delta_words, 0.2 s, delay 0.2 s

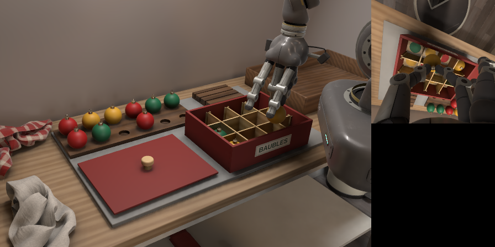R 269 460 963, -6 100 -7, -62 -9 -78, 8, tips 0 -16 176, 30 110 169, 0 15 178, -30 110 168. Base. Camera 628, 2 49 87, 100 -3 0

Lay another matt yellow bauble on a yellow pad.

R down 47 close 8t500503499i500500500m500495498r500500500 B500500500
